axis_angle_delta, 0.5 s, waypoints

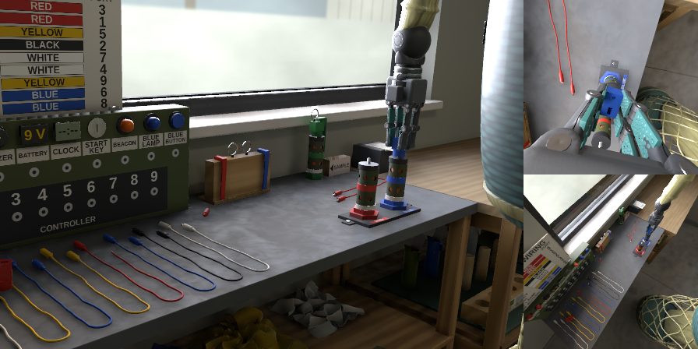R 510 -544 174, 0 0 -100, -95 30 0, 23. Base. Camera 5 784 423, 54 -80 -24, -82 -57 5

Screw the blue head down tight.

position: 0.0 -0.1 0.0; rotation: 0.02 0.02 1.00 2.0; gripper: 6.1
base: 0.0 0.0 0.0
